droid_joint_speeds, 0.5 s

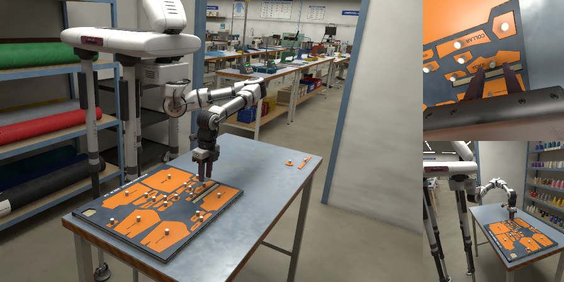R joints -35 105 92 135 81 78 -94, 529 -186 61, 0 -1 -100, 8 100 -1, 34. Torso joints 598. Base. Camera 1100 -1129 622, -47 81 -35, 85 52 6

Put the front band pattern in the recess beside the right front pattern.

[-0.60, -0.05, -0.11, -0.03, -0.04, 0.11, 0.73, 0.69, -0.001, 0.000, 0.000, 0.000]
